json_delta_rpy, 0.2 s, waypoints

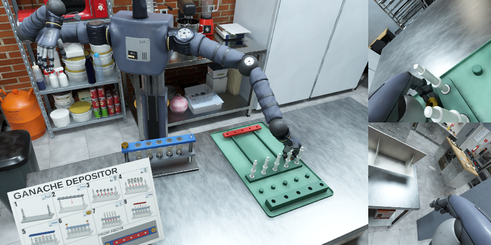R 379 -270 402, 0 0 -100, 100 0 0, 96, tips 15 -12 123, 21 106 124, 4 106 125, -13 107 122, -28 104 102. L 348 781 21, 0 0 -100, 52 -85 0, 22, tips 15 -29 124, 24 -66 125, 6 -65 125, -10 -40 61, -21 -40 55. Base. Camera 1350 443 914, -79 -13 -60, -18 98 2

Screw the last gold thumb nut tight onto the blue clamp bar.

{"right": {"position": {"x": 0.1, "y": -0.1, "z": -0.1}, "thumb": {"thumb_x": 0.0, "thumb_y": 0.1, "thumb_z": 0.0}}, "left": {"position": {"x": 0.0, "y": 0.1, "z": 0.9}, "grip": 0.08, "thumb": {"thumb_x": 1.1, "thumb_y": -13.5, "thumb_z": -3.6}, "index": {"index_x": -1.2, "index_y": 7.2, "index_z": -2.0}, "middle": {"middle_x": 0.0, "middle_y": 5.3, "middle_z": -1.9}, "ring": {"ring_x": 0.0, "ring_y": -0.5, "ring_z": -3.0}, "little": {"little_x": 0.0, "little_y": 0.1, "little_z": -1.9}}, "base": {"forward": -0.1, "left": 0.0, "turn_left": 0.0}}
